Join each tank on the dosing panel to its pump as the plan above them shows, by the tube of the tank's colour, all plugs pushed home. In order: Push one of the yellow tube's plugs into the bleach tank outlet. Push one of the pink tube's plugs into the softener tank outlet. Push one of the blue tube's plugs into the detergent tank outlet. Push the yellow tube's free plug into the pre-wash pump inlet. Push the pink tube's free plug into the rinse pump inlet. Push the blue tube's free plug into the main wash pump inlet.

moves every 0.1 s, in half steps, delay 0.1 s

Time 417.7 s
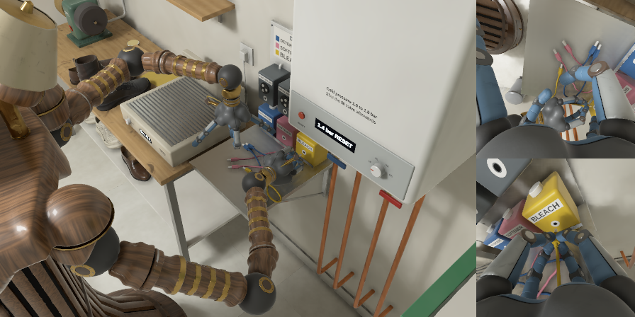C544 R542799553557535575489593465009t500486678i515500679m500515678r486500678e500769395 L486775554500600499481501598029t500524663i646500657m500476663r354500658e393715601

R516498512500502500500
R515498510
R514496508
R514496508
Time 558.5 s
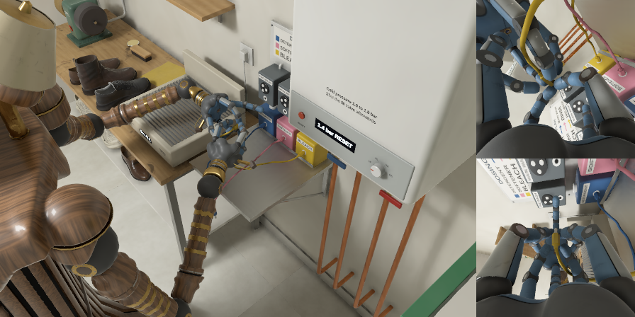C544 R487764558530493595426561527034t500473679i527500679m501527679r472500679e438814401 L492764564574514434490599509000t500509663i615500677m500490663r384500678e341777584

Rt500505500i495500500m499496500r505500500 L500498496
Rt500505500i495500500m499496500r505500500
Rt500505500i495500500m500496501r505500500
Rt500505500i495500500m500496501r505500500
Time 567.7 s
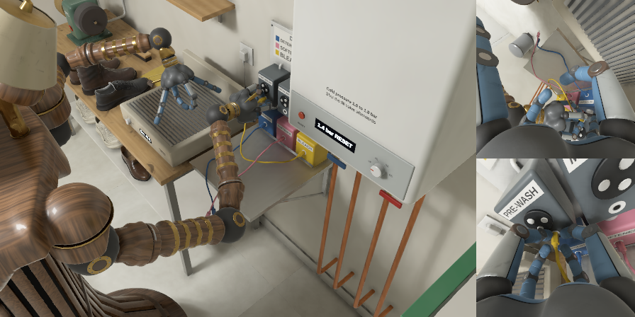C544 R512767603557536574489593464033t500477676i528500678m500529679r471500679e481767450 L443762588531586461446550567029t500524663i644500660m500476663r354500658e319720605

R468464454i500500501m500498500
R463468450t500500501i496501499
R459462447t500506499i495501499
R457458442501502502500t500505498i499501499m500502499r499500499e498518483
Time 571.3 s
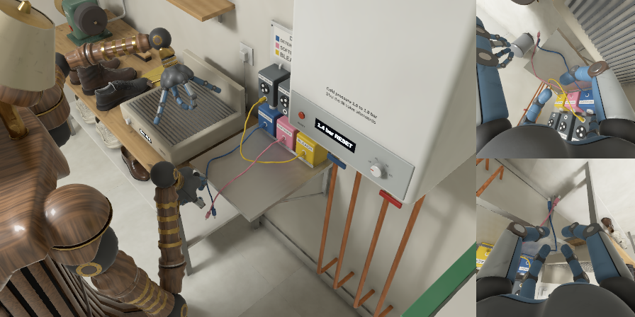C544 R448800511518587546442471576040t500470679i530500679m500530679r471500679e434814407 L443762587531586461446550568029t500524663i644500660m500476663r354500658e319720605

R498582492494538531500
R500582496496540530500
R499582498493540529500
R499578498492538527500
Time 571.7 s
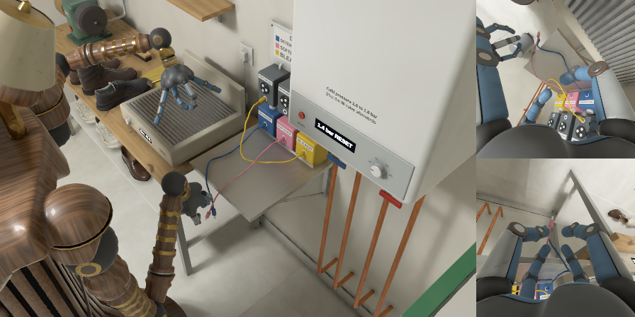C544 R447819510509592539475464590040t500470679i530500679m500530679r471500679e418817403 L443762587531586461446550568029t500524663i644500660m500476663r354500658e319720605

R499566498495532523500
R501550497495524516500
R500528496498512508500
R498508496499504503500
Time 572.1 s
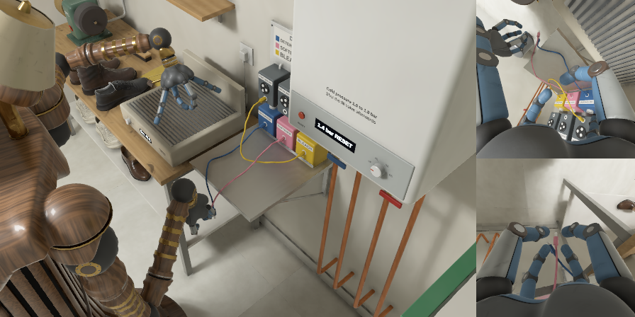C544 R447833510503594533501467594040t500470679i530500679m500530679r471500679e413818401 L443762587531586461446550568029t500524663i644500660m500476663r354500658e319720605

R499498498
hold
hold
hold
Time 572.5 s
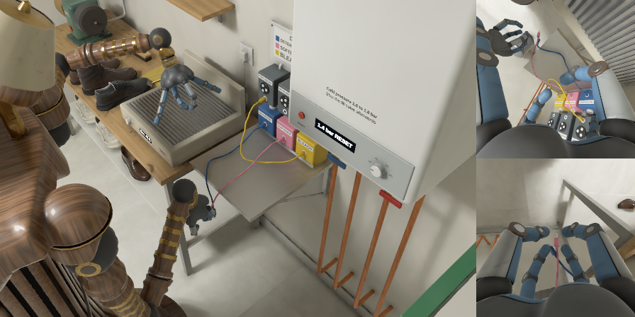C544 R447833510502594533502467594040t500470679i530500679m500530679r471500679e413818401 L443762587531586461446550568029t500524663i644500660m500476663r354500658e319720605

R508512510504494500500t500505500i495500500m500495500r504500500
R517526523506488499500
R523532529506486499500t500502500i498500500m500498500r501500500
R524530530507488501500t500508496i488500494m500487493r512500494
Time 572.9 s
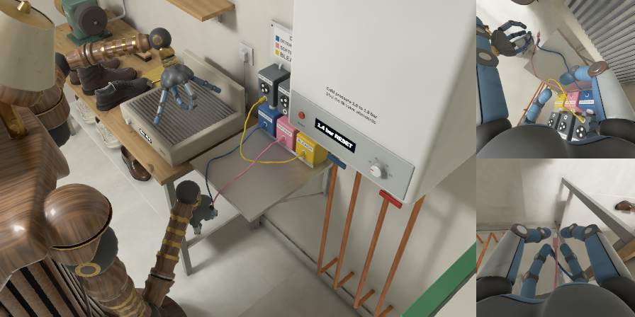C544 R449836512501594535497465594034t500474679i527500679m500527679r473500679e414818401 L443762587531586461446550568029t500524663i644500660m500476663r354500658e319720605

R522524527507492501500t500501500i499500500m500499500r502500500
R517514523504496500500t500506497i491500496m500490496r509500496
R513508520502498499500t500512494i483500491m500483491r516500491
R513506520t500498502i504500502m500504502r496500502
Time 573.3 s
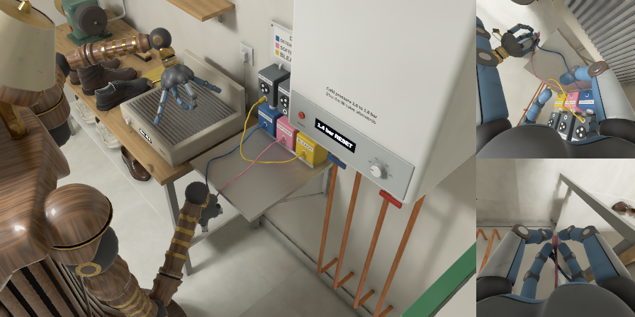C544 R454842520498592538491462592020t500479676i519500676m500519676r481500675e419817402 L443762587531586461446550568029t500524663i644500660m500476663r354500658e319720605

R514508522t500493504i509500505
R513506520
R508502510
hold
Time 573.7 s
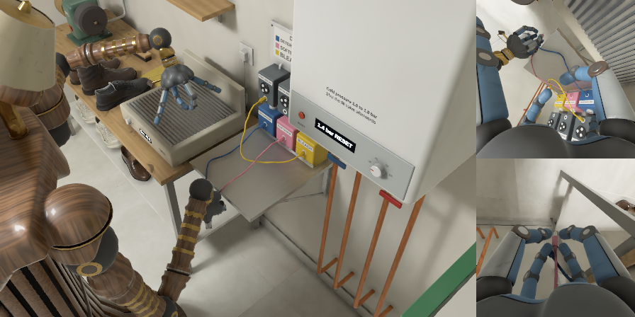C544 R457843524498592538491462592027t500476679i523500678m500523678r477500678e427816405 L443762587531586461446550568029t500524663i644500660m500476663r354500658e319720605

hold
R499498498t500503500i498500500m500497500r502500500
Rt500505500i495500500m500495500r504500500
Rt500505500
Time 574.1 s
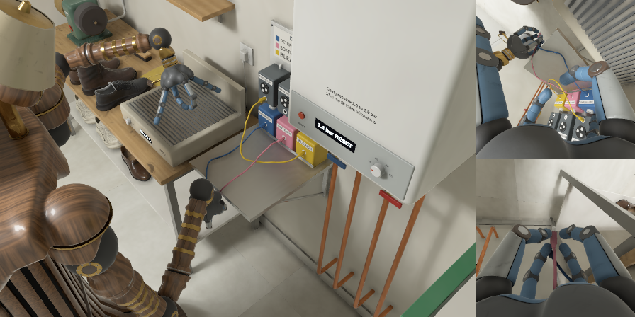C544 R457844525499592539491461592027t500477679i523500679m500523679r476500678e427816405 L443762587531586461446550568029t500524663i644500660m500476663r354500658e319720605

Rt500505500i495500500m500495500r504500500
Rt500505500i495500500m500495500r504500500
Rt500505500i495500500m500495500r504500500
Rt500505500i495500500m500497500r505500500
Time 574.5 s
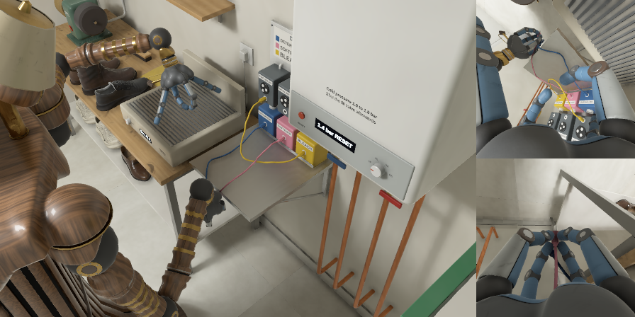C544 R457844525499592539491461592016t500483679i518500679m500518679r480500679e427816405 L443762587531586461446550568029t500524663i644500660m500476663r354500658e319720605

Rt500507497i491500495m500490495r509500496
Rt500520487i472500480m500470480r528500481
Rt500531476i457500463m500455462r543500464
Rt500533473i454500458m500452457r546500458
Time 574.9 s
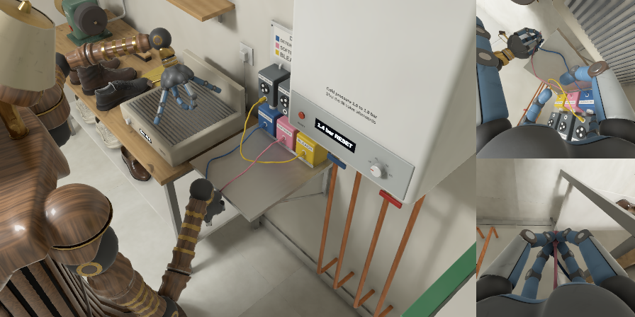C544 R457844525499592539491461592010t500486678i514500678m500516679r483500678e427816405 L443762587531586461446550568029t500524663i644500660m500476663r354500658e319720605

Ri455500459m499453458r545500460
Rt500531475
hold
Ri455501460
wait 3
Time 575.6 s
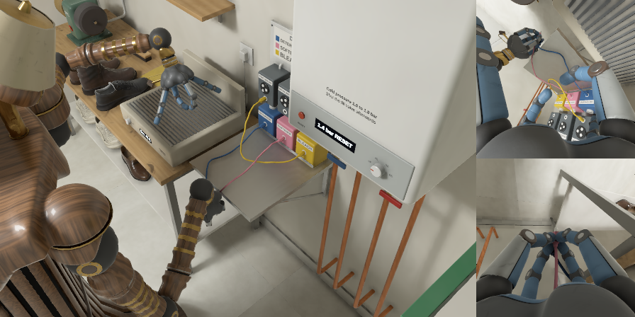C544 R457844525499592539491461592008t500487677i514500678m501515678r484500677e427816405 L443762587531586461446550568029t500524663i644500660m500476663r354500658e319720605

hold
hold
R499500498
hold
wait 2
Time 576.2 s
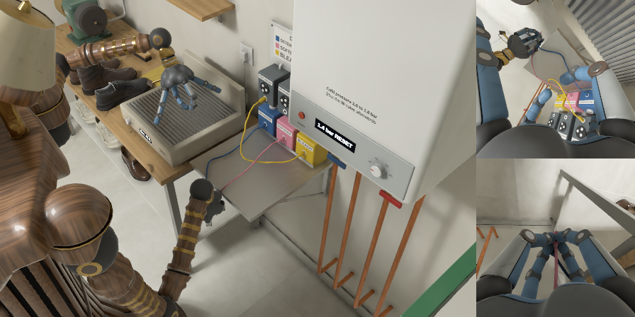C544 R457844525499592539491461592008t500487677i514500678m501515678r484500677e427816405 L443762587531586461446550568029t500524663i644500660m500476663r354500658e319720605

hold
R494480485
R489460472i455502460m497453458
R489448467
R494442469502498499500
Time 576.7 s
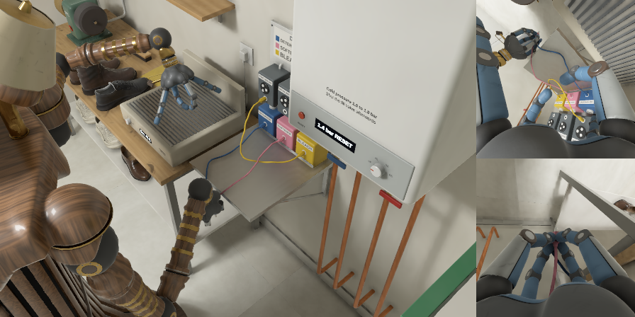C544 R456840522498592539491461592008t500487677i514500678m501515678r484500677e425816404 L443762587531586461446550568029t500524663i644500660m500476663r354500658e319720605

R502438474502492495500e520496498
R508436477503486489500e530494500
R513436482506476481500
R515438485507468476500
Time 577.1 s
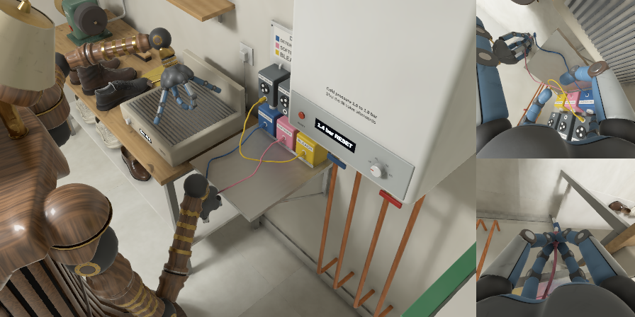C544 R456826516500591541484460590008t500487677i514500677m501515678r484500677e426816403 L443762587531586461446550568029t500524663i644500660m500476663r354500658e319720605

R516438487508466473500
R516436487507468471500
R519436489507468471500
R522438490507468471500
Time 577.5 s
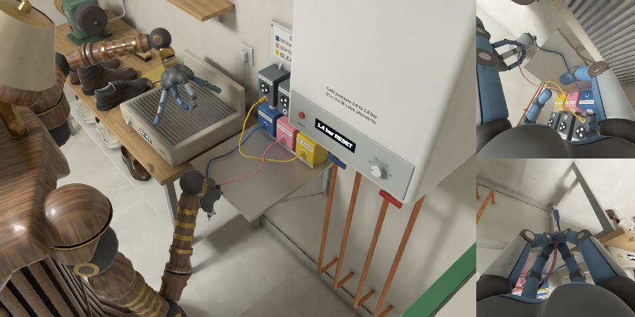C544 R459813514508588546455462581008t500487677i514500677m500515678r484500677e430815403 L443762587531586461446550568029t500524663i644500660m500476663r354500658e319720605

R526442493506468469500t500532475i454500459m500453458r545500461
R529444498505470468500
R533446502503470469500
R539448504503470469500e567478497
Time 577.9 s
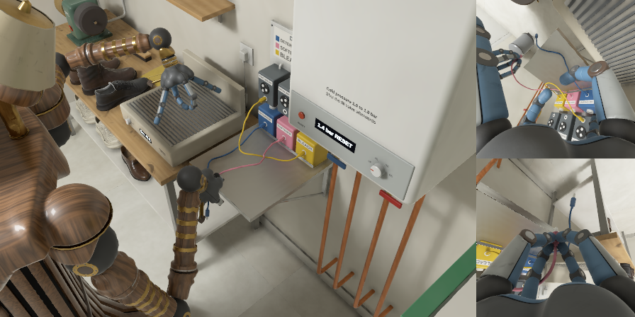C544 R465800513516583553429473565008t500487677i514500678m501515678r484500677e438813403 L443762587531586461446550568029t500524663i644500660m500476663r354500658e319720605

R543452508503470469500
R544456510502472467500
R546458513502472467500
R547460515502472467500
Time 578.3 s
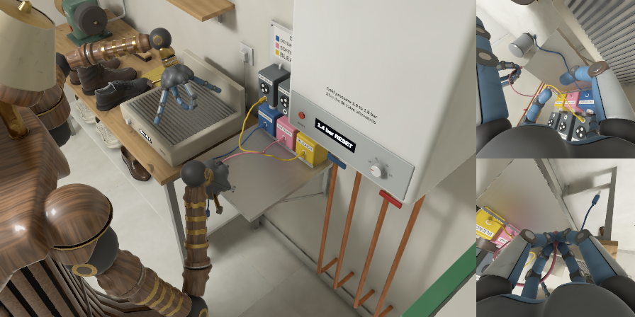C544 R475789516523578558412492547008t500487677i514500678m501515678r484500677e452808402 L443762587531586461446550568029t500524663i644500660m500476663r354500658e319720605

R551464518501472465500
R552468519500474463500
R552472519500474463500
R553472521499474464500
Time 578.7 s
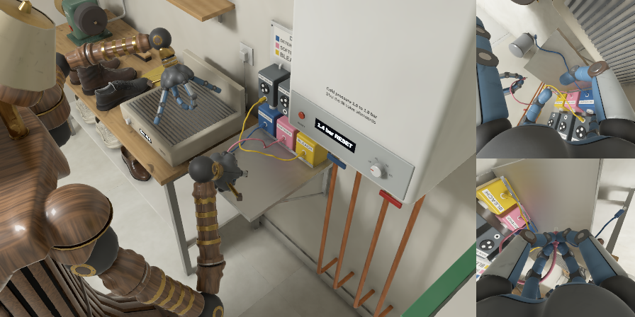C544 R486781520530571563405517527008t500487677i514500678m501515678r484500677e464802400 L443762587531586461446550568029t500524663i644500660m500476663r354500658e319720605

R553474521499476464500
R553474521498476462500
R554476523498478462500
R554476523498478462500
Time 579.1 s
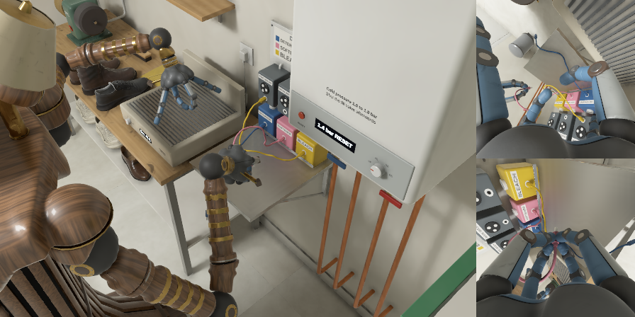C544 R499776526537564568410543508008t500487677i514500678m501515678r484500677e475796397 L443762587531586461446550568029t500524663i644500660m500476663r354500658e319720605

R554476523497478461500
R554476523497480461500
R552480524495482462500
R553482526495482462500
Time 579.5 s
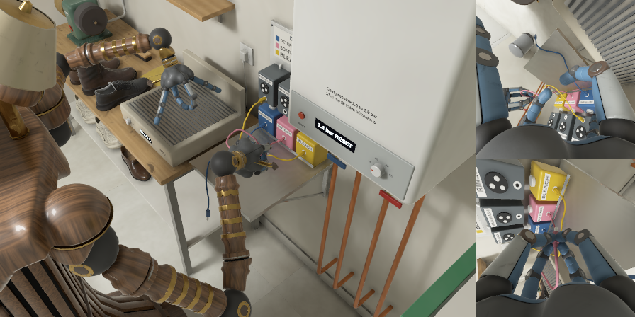C544 R511770532543555572427567492008t500487677i514500678m501515678r484500677e484788393 L443762587531586461446550568029t500524663i644500660m500476663r354500658e319720605

R552484528494482460500
R553484530494482460500
R551488531492484461500
R552490533492486461500
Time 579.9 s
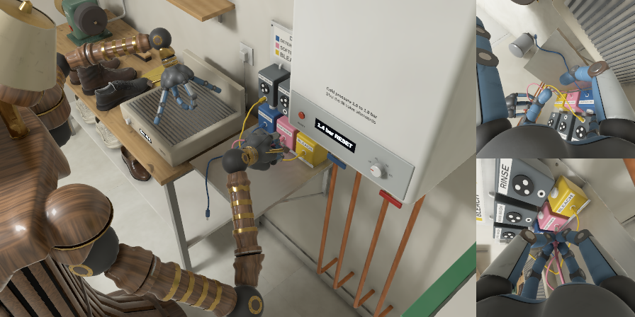C544 R523767539548546575452585479008t500487677i514500678m501515678r484500677e493779392 L443762587531586461446550568029t500524663i644500660m500476663r354500658e319720604

R550494537493486458500
R549496535494486460500
R542498531493490467500
R535498526495494478500
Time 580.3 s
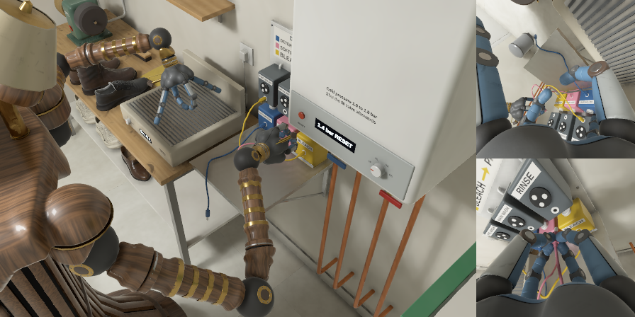C544 R533765546552537577478593470008t500487677i514500678m501515678r484500677e499770392 L443762587531586461446550568029t500524663i644500660m500476663r354500658e319720604

R519498514498496488500
hold
hold
R498498496
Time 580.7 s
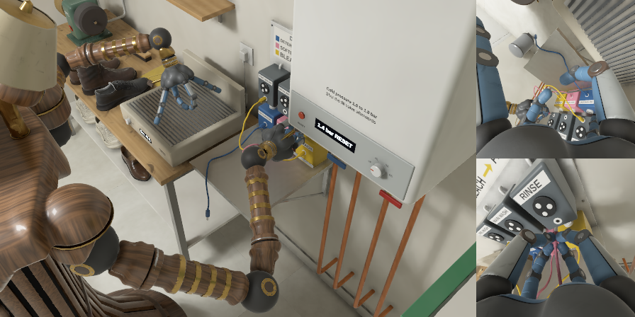C544 R540765551553532578494594466008t500487677i514500678m501515678r484500677e502766394 L443762587531586461446550568029t500524663i644500660m500476663r354500658e319720604

hold
hold
R506498503497500504500t500533473i453500457m499452456r546500459
R516498509495500507500t500534472i452500455m499451454r547500457
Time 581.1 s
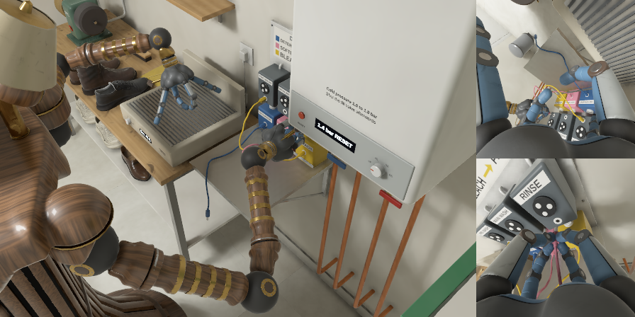C544 R540765551553533578493594466008t500487677i514500678m501515678r484500677e501766394 L443762587531586461446550568029t500524663i644500660m500476663r354500658e319720604

R519498510495500507500
R517498511496500505500
R515498510
R514498508
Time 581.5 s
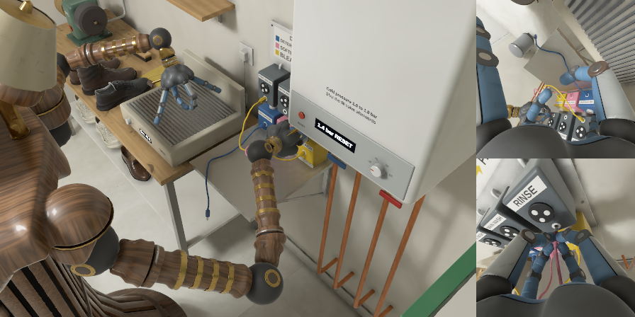C544 R544765554552537577489592463008t500487677i514500677m501515678r484500677e505761397 L443762587531586461446550568029t500524663i644500660m500476663r354500658e319720604

R513498507
R514498508
R516498512e502494520
R519500514e500494521
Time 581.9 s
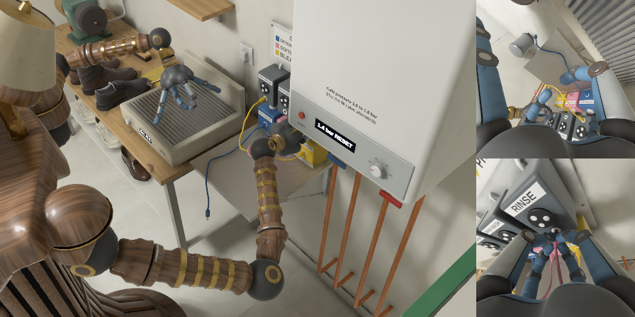C544 R547765556551538577489592462008t500488677i514500677m501516678r484500677e505759399 L443762587531586461446550568029t500524663i644500660m500476663r354500658e319720604

R519500514e502492520
R525500516500500500500e503490521
R525500516e503492519
Re501494515
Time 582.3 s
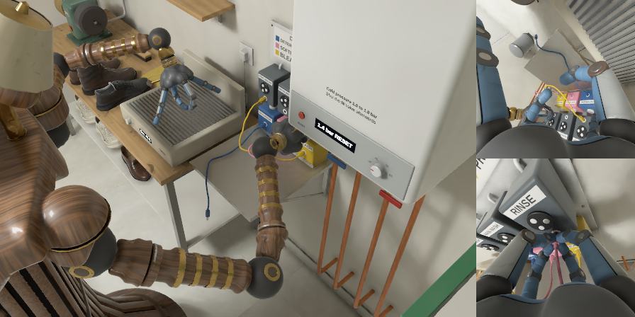C544 R548765557551538577489592462008t500489676i514501677m500516678r484501677e505758401 L443762587531586461446550568029t500524663i644500660m500476663r354500658e319720604

Rt500530476i454497458m502448453
hold
hold
hold
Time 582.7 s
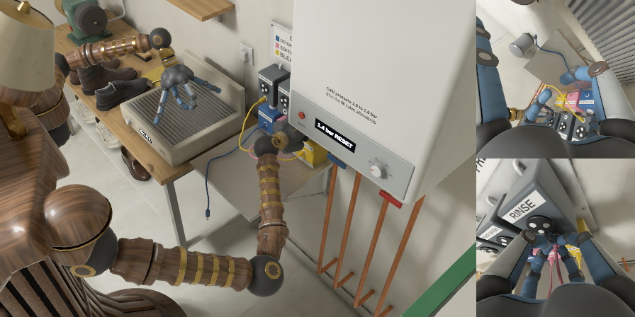C544 R549765558552538577489592462007t500492674i511505675m495519679r486496676e506758402 L443762587531586461446550568029t500524663i644500660m500476663r354500658e319720605

R506504506t500522484i464496471m504457467r536504472
R502504504t500508495i487498492m502483491r514501492
R501504502t500499500i501500500m500500501r500501500
R498502501m500501500r499500500
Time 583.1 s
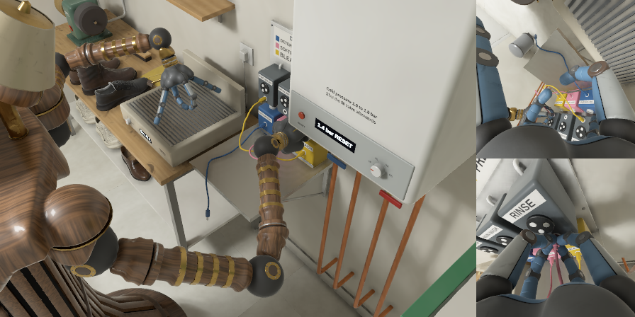C544 R549765558552538577489592462009t500491675i511506676m495520680r485495676e505759402 L443762587531586461446550568029t500524663i644500660m500476663r354500658e319720605

Rt500498500i502499500m500501499r499500500
R496502497i502499500m500501499r498500500
R488494482t500493501i507498501m501504499r494501500
R476486465t500486502i513496502m503508499r488504501
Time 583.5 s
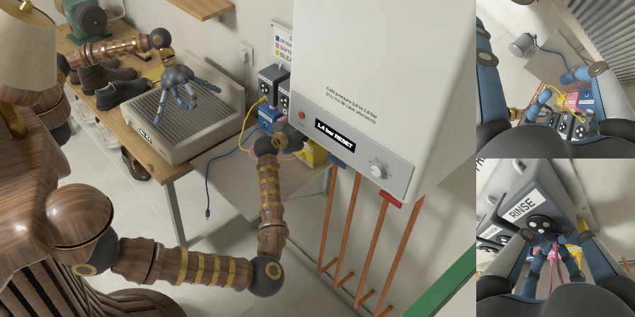C544 R549765558551538577489592462015t500488675i515505676m495522680r483495677e506759401 L443762588531586461446550567029t500524663i644500660m500476663r354500658e319720605

R465478453t500485503i512496502m504506499r488504502
R457478446t500491503i508497502r494503502
R448478439m502501500
R442480436501500502500t500497501i504499501m501502500r499501501
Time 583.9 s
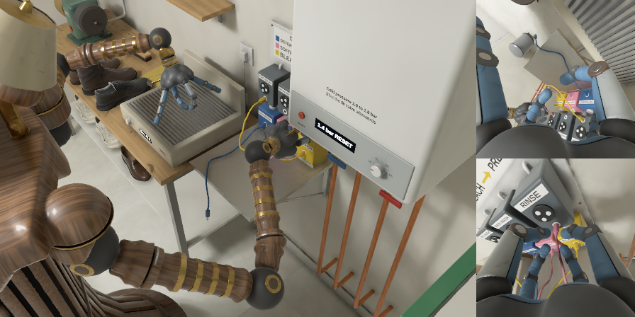C544 R541761547551538577489592462035t500473678i526501678m499528679r472499678e505761394 L443762587531586461446550568029t500524663i644500660m500476663r354500658e318720604

R433484441500506509500
R425488447502512520500m501501500
R419492456503518530500r499500500e478534519
R415494462502526538500
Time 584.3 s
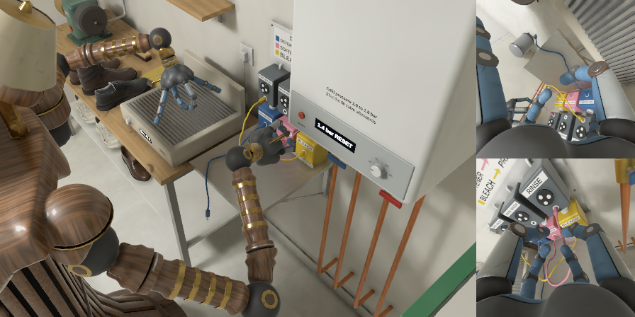C544 R525758535552542575478591465039t500471679i530500679m500530679r471500679e502765386 L443762587531586461446550568029t500524663i644500660m500476663r354500658e318720604

R414496468503530539500r499500500
R413496470503532539500
R411498471504534537500
R409500472503534535500
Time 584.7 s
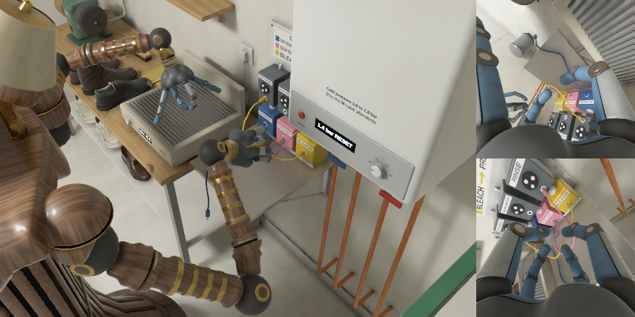C544 R507758528553555565446581476039t500470679i530500679m500530679r470500679e497773396 L443762587531586461446550568029t500524663i644500660m500476663r354500658e319720604

R410500474503536535500
R415498474504536532500
R437498480501530522500
R458500486501520513500e493492545
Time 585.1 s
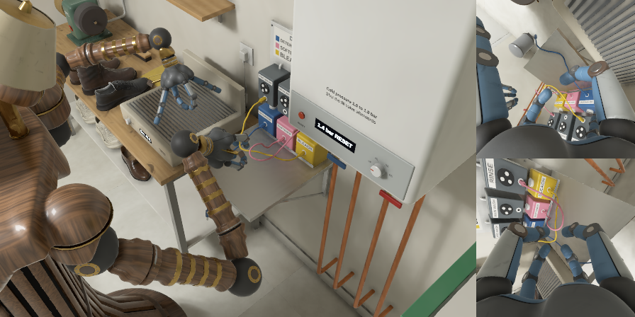C544 R489758523554565554425566496039t500470679i530500679m500530679r470500679e491777412 L443762587531586461446550568029t500524663i644500660m500476663r354500658e319720605

R470500491501514511500e523464521
R473496492500512509500e556422510
R474498489500512509500e571394504
R473500488500512509500e562398505
